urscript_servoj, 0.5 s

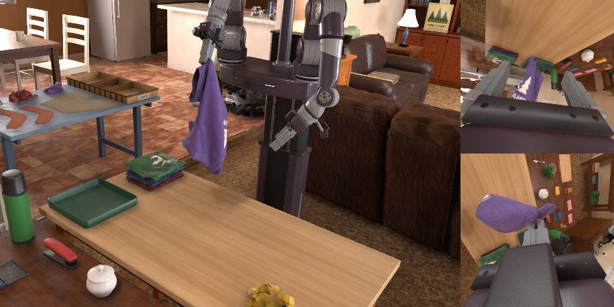R joints -26 12 -12 133 -30 8 -37, 454 -13 1392, 60 21 -77, 79 -6 60, 4. L joints 38 21 51 92 62 46 -164, 382 259 1152, 28 -58 -76, 93 36 6, 94. Torso joints 987. Base. Camera 1603 943 1711, -74 -53 -40, -60 80 5
servoj([-0.4555, 0.2008, -0.2029, 2.3275, -0.5229, 0.1442, -0.6376]) # right
rq_move(245) # right
servoj([0.6546, 0.3704, 0.8826, 1.6123, 1.0816, 0.7955, -2.8611]) # left
rq_move(1) # left
set_torso([0.987])
set_base([0.000, 0.000, 0.0000])

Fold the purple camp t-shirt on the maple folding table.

servoj([-0.4550, 0.1999, -0.2030, 2.3283, -0.5234, 0.1431, -0.6374]) # right
